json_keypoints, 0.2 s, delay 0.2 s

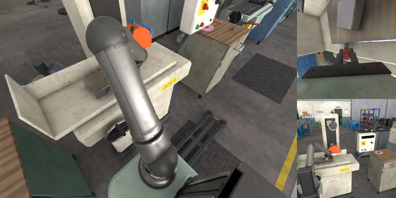R 512 -112 77, 28 68 -68, -1 -71 -71, 20. Base. Camera -12 99 616, 45 -41 -79, -67 -74 0
{"arm": {"points": [478.4, -193.2, 158.5, 512.2, -97.8, 91.1, 511.9, -126.0, 62.9]}, "base": [0.0, 0.0, 0.000]}

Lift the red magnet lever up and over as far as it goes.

{"arm": {"points": [479.7, -149.1, 191.5, 512.5, -82.2, 96.1, 512.5, -109.0, 82.1]}}
